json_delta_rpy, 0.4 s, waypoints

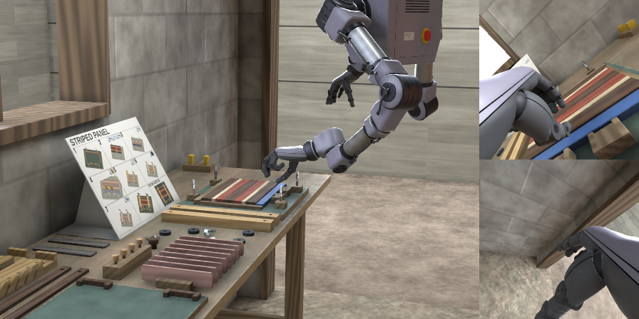R 480 -339 237, 0 0 -100, 100 0 0, 96, tips 15 -12 123, 26 105 124, 5 106 125, -16 106 122, -40 102 103. L 183 328 86, 39 27 -88, -77 -42 -48, 24, tips 15 -29 124, 22 -68 125, 5 -67 125, -11 -40 66, -27 -38 59. Base. Camera -1386 1909 597, 72 -66 -20, -67 -74 1

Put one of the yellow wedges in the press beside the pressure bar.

{"right": {"position": {"x": -0.2, "y": 0.0, "z": 0.0}, "thumb": {"thumb_x": 0.0, "thumb_y": 0.1, "thumb_z": 0.0}, "index": {"index_x": 0.0, "index_y": -0.1, "index_z": 0.0}, "ring": {"ring_x": 0.0, "ring_y": -0.1, "ring_z": 0.0}}, "left": {"position": {"x": 0.0, "y": 0.0, "z": 17.0}, "grip": 0.26, "thumb": {"thumb_x": 0.0, "thumb_y": 2.0, "thumb_z": 1.0}, "index": {"index_x": 0.0, "index_y": 0.5, "index_z": 0.0}, "middle": {"middle_x": 0.0, "middle_y": 0.0, "middle_z": 1.0}, "ring": {"ring_x": -0.2, "ring_y": -0.2, "ring_z": -0.4}, "little": {"little_x": 0.0, "little_y": 0.8, "little_z": 0.5}}, "base": {"forward": -0.2, "left": 0.0, "turn_left": 0.0}}
